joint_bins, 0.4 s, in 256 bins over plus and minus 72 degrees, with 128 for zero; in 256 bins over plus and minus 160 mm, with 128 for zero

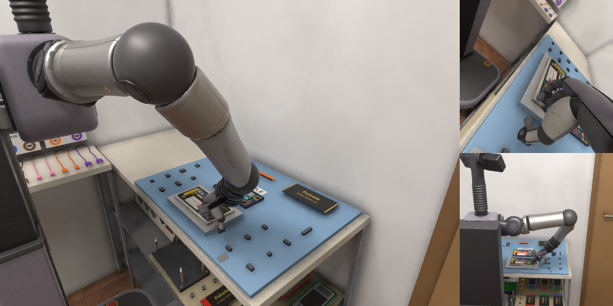R joints 156 77 -26 111 -36 -37 -107, 278 -287 46, -6 0 -100, 12 99 0, 20, tips 14 17 91, 14 62 92, 5 36 62, -8 33 55. Torso joints 795. Base. Camera -28 -756 486, 56 72 -40, 78 -62 -2

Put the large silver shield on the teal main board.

112 128 131 113 146 125 100 65 128 128 128 128 128 128 128 128 128 128 128 128 129 128 128 128
